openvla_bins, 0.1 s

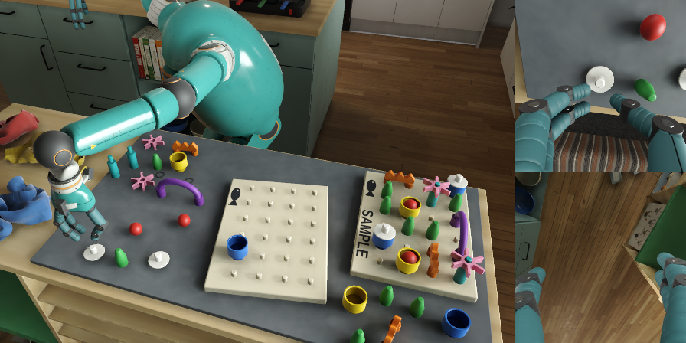R -654 -576 1618, 2 76 64, 14 64 -76, 126, tips 0 -75 146, 12 74 147, -12 74 147. L -379 137 958, -1 76 65, 97 16 -17, 22, tips 0 20 145, 12 -19 146, -12 -19 146. Base. Camera 1661, -2 -76 -65

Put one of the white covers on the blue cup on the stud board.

128 128 128 128 128 128 255 128 128 128 128 128 128 128 128 128 128 130 131 128 128 128 45 128 128 128 128 128 128 128 128 128 128 128 128
